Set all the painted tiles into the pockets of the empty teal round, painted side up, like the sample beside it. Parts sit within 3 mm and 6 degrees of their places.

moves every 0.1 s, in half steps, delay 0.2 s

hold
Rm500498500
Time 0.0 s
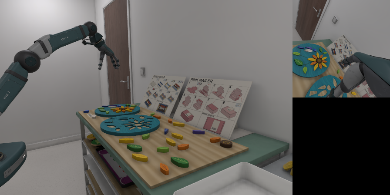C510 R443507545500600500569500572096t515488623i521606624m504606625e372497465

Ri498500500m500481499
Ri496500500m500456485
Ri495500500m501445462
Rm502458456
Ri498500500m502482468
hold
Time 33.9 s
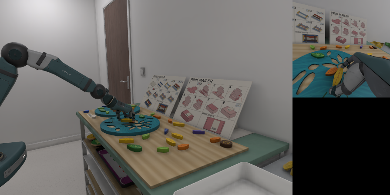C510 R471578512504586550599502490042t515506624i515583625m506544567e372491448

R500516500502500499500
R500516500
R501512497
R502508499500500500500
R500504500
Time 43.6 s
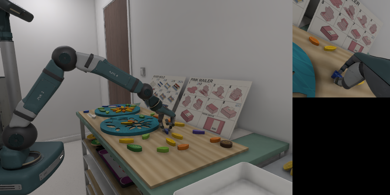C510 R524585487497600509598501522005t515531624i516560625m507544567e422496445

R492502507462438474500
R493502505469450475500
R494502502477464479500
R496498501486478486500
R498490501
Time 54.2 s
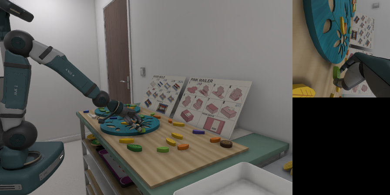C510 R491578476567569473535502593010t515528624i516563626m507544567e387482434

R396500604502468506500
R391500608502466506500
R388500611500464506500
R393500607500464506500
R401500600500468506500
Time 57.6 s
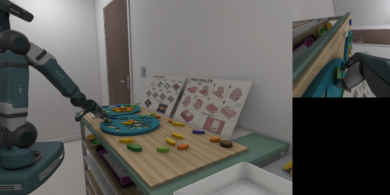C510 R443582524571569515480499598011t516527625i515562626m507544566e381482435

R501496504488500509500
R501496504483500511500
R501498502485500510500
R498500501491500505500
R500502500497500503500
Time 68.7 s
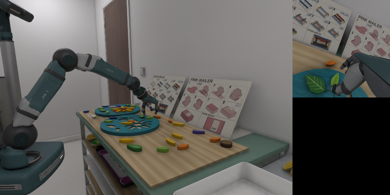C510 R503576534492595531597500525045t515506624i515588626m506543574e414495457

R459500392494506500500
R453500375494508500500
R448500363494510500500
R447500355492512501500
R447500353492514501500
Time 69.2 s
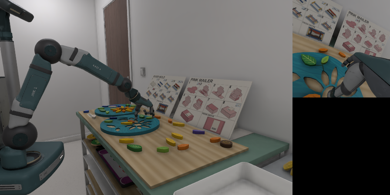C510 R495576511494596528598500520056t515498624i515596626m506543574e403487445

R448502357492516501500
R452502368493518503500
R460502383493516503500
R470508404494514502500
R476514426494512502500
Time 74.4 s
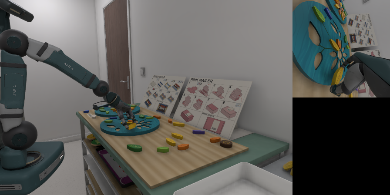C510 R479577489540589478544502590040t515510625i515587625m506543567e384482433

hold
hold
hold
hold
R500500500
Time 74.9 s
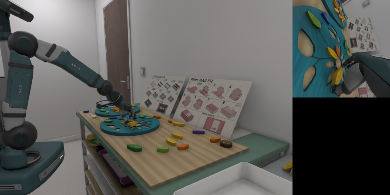C510 R479578497539590480541502591040t515510625i515587625m506543567e388482437

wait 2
R496502500
R493502498
R493506498
R496510500501498497500
R498514501
R498514501500500500500
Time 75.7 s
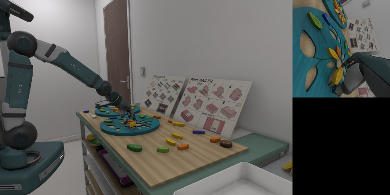C510 R478579497539590481541501591040t515510625i515587625m506543567e388482437

R500510500
R500508500
hold
hold
hold
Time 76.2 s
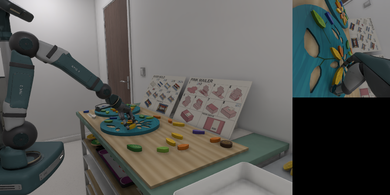C510 R478582497540590481541501591040t515510625i515587625m506543567e389483437

hold
hold
R500500500t500502500i500497500
R500498500t500499500i500499500
Rt500498500i500502500
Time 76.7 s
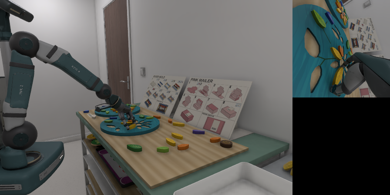C510 R478582497540590481541501591040t515510625i515587625m506543567e389483437

R498496501t500496500i500505500
R498488501
R500480500t500496500i500502500m500500502
R500476500t500496500m500500504
R500476500m500500505
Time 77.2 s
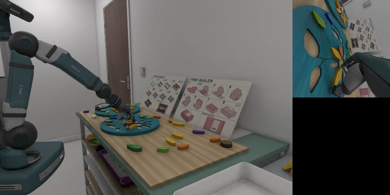C510 R478580497540590481541501591047t514506625i515592625m506543567e388482436

R500484500m500500504
Rm500500503
hold
hold
hold
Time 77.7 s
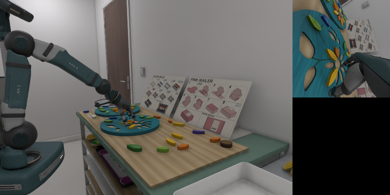C510 R478576497540590481541501591050t514503625i515592625m506543573e386482435

R500498500t501511500i501488500m500500501
R495496504501500502500
R483494517500498504500t500510500i500489500
R470494533499494509500t500501500i500498500
R453496550499492513500t500503500i500495500m500500497
R436498567497488516500i500498500m500501500
R419500586496486519500
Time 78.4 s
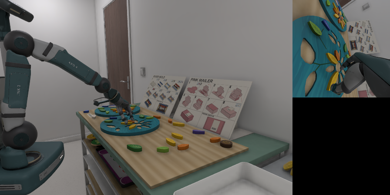C510 R474575501537591482539503592033t515513625i515579625m506543574e385482435

R405500600495484521500i500497500m500500501
R393498613494484524500t500501500i500501500
R381498622492482524500i500501500
R374500631491482523500
R367500636491484521500
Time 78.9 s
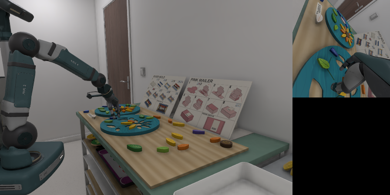C510 R453575523523595482525512596029t515515625i515576626m506544574e387483441

R364500639488486519500
R364500637487488518500
R367502634489490515500
R371500628488492513500
R380500618489496511500
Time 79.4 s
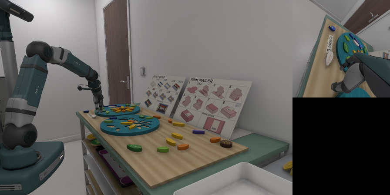C510 R420575557509596473509526596030t515516625i515577625m506543574e389489463

R388502611490498508500
R402502597492498507500
R416502583491500505500
R434504563493500505500
R452508548496500501500
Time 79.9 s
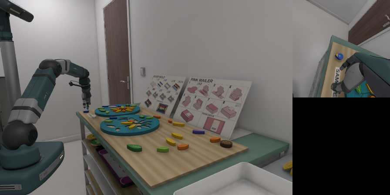C510 R390575586502593463501537593030t515516625i515577625m506543574e384508491

R472508528
R487510511500500500500
R494506502
hold
hold
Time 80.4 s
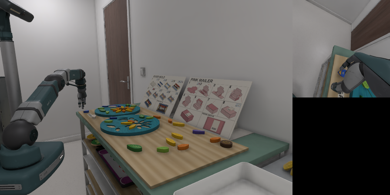C510 R379577597500591459501541591030t515516625i515578625m506543574e380525504

hold
hold
R500510500
R500520500
R500526500
R504524499500502500500
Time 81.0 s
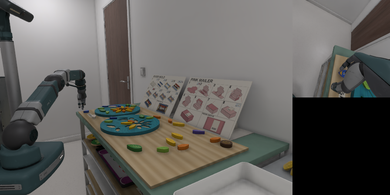C510 R379578597500591459501541591030t515516625i515578625m506543574e380525503

R511514489
R520504480500504500500
R525500476500504500500
R531500480500506500500
R534500487500506500500
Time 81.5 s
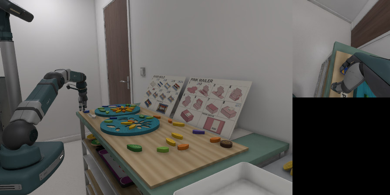C510 R381582595499591459503541591030t515516625i515578625m506543574e380521501

R536498493500506500500
R534498500500506500500
R534498504500506500500
R520492503
R507484502
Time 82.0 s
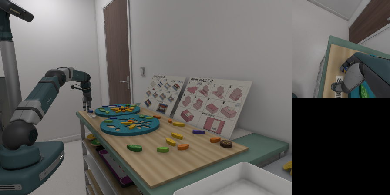C510 R390582593497591459508541591030t515516625i515578625m506543574e384518499

R502474499
R502472499
R500474500
R500482500
R500494500
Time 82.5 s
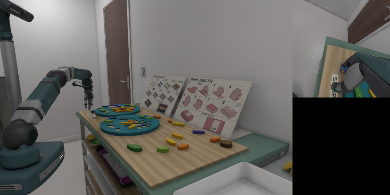C510 R392577593497591459508541591030t515516625i515578625m506543574e385519499

R499506498
R499510498
R500508500
R500504500
hold
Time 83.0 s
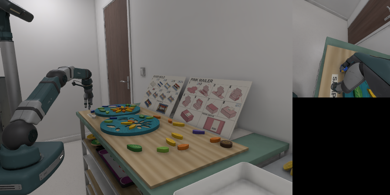C510 R392577593497591459508541591030t515516625i515578625m506543574e385519499

hold
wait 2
R505500507510502498500t500496500i500505500
R509498514521502499500
R513496523533504496500t500496500
R516498530542506497500
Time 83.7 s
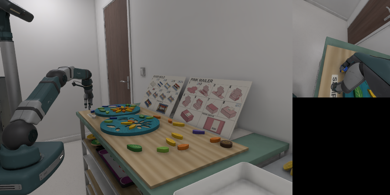C510 R393578594497593463509537593032t515514625i515580626m506543574e385515497

R517504528542506497500
R515508522537504497500
R508510516525502497500
R503510507
hold
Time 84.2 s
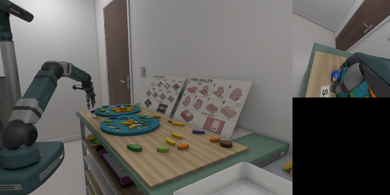C510 R396578602499600493514507599036t515512625i515582625m506543574e385507490

hold
hold
hold
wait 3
R500510500503502501500t500506500i500495500
R500520500
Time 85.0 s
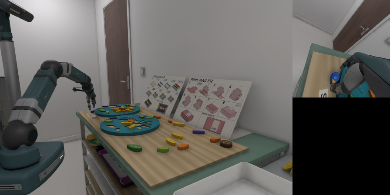C510 R397580603499600498514502599036t515512625i515582625m506543574e385507489

R500524500i500495500
R500522500t500504500i500495500
R500514500t500504500i500495500
Rt500504500i500495500
Rt500504500i500495500
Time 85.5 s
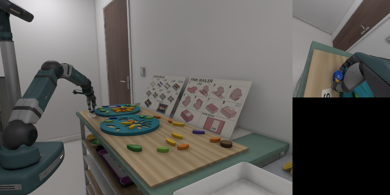C510 R396585603499600499515501599026t515518625i515576626m506543574e385507490

Rt500501500i500498500
Rt500504499i500496499
Rt500506499i500495499m500500497
Rt500507499i500494499
R502500499m500500497
R502498499i501494499m500500497
R499494498m500500497
R495488498
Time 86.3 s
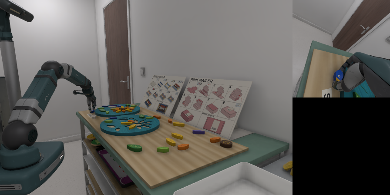C510 R397585603499600499515501599022t515521625i515572625m506543571e386508490

R481488494500496500500m500500498
R469490492500494500500
R467498491498494501500
R472506494498496501500
R481512496
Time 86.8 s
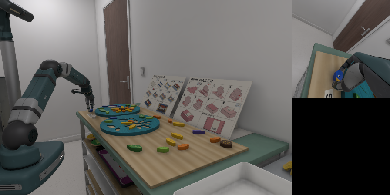C510 R393583602499600499512501599022t515521625i515572625m506544567e384506489

R493510498
R498506501
R500502500
hold
hold
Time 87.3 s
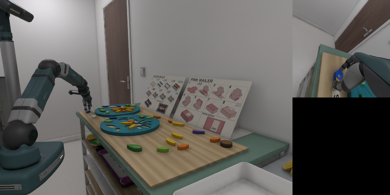C510 R389585601499600498511502599022t515521625i515572625m506543567e383506489

hold
Rt500503500i500497500
R500498500t500499500i500499500
R500496500t500498500i500502500
Rt500496500i500504500
R499492498t500495500i500506500m500500502
R499486498m500500504
R500478500502498499500t500498500i500502500m500500505
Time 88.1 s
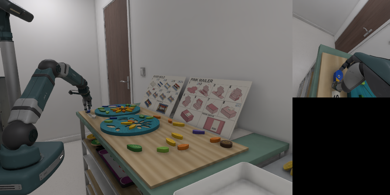C510 R389584601499600498511502599026t515518625i515575626m506543567e383506489

R500472500504498499500m500500505
R496474500514498497500
R491480499526496496500
R487488499538494494500
R484496497542494493500
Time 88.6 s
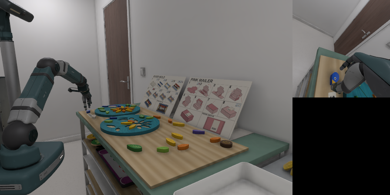C510 R389579602500600503510497600031t515515625i515578626m506543573e382503486

R486500497536496495500
R490502497526498496500
R496502500515498499500
hold
hold
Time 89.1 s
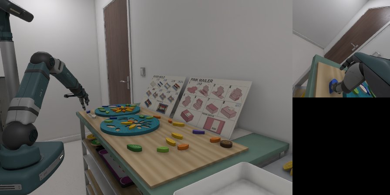C510 R386577602504594534505466594031t515515625i515578626m506543574e381497479

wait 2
R499500503497500499500t500497500i500503500
R500504506494500500500
R500514506494500500500
R501522504494500500500
R501520502
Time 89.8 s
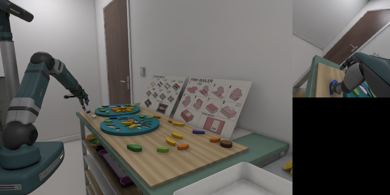C510 R386578603504594534504466594033t515513625i515580626m506543574e381498480

R503518501
R514512503500502500500
R526504507500504500500
R531498509500506500500
R533498513
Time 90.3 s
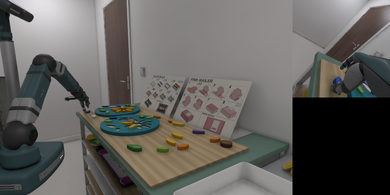C510 R387583604504595531505468595035t515512625i515581626m506543574e381500482

R530500518502504499500
R526500522500504500500
R521498526
R517500528500502500500
R511500530
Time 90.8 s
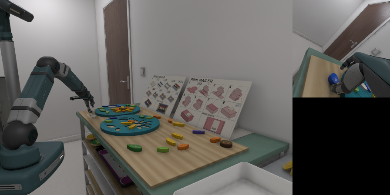C510 R394583608505595531509468594035t515512625i515581626m506543574e384503485

R505498530
R501488519
R500478506
R500468500499502503500
R499466498496504506500
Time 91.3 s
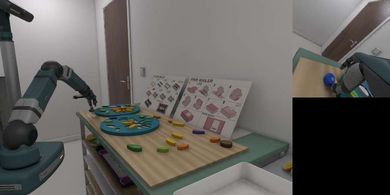C510 R397582615505595531510469595035t515512625i515581626m506543574e385508490

R496474495488508513500
R492484495479512519500
R489494493475516524500
R488500492473520525500
R490510491476520522500
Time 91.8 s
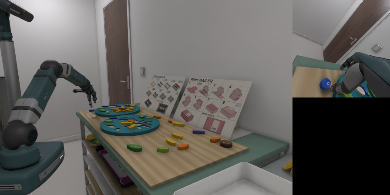C510 R396575614499597523517478596035t515512625i515581626m506543574e385507490

R493518494481516518500
R497520497487510511500
R497518499
R499510498
R499504498500500500500
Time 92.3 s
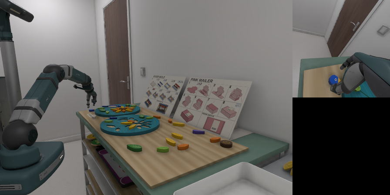C510 R393578612483598505534501594035t515512625i515581626m506543574e385512494

hold
hold
hold
R500500500499494496500t501505500i500495500
R497504499496486491500
R496514500498484488500t500506500i500495500
